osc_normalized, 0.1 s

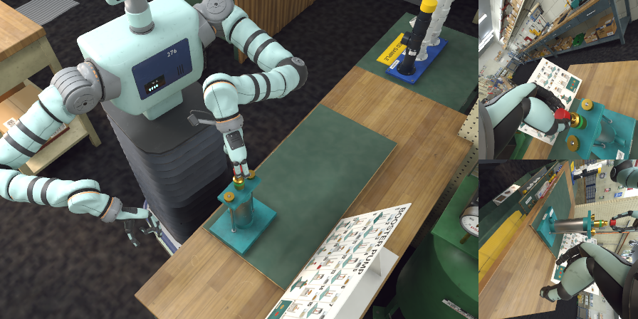R 397 -308 164, 55 -15 -82, 27 96 1, 32, tips 13 8 105, 13 70 106, 5 37 62. L 467 -48 304, 0 0 -100, -96 27 0, 18, tips 13 -24 104, 18 -54 105, 4 -56 105. Base. Camera 949 -385 1144, -48 35 -80, 64 76 -5

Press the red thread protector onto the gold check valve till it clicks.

[0.000, 0.000, 0.000, 0.000, 0.000, 0.000, 0.20, 0.000, 0.000, 0.000, 0.000, 0.000, 0.000, 0.000, 0.000, 0.000, -0.003, 0.002, -0.004, -0.013, 0.004, -0.013, 0.93, 0.000, 0.000, 0.000, 0.000, 0.000, 0.000, 0.000, 0.000, 0.000, 0.000, 0.000, 0.000]
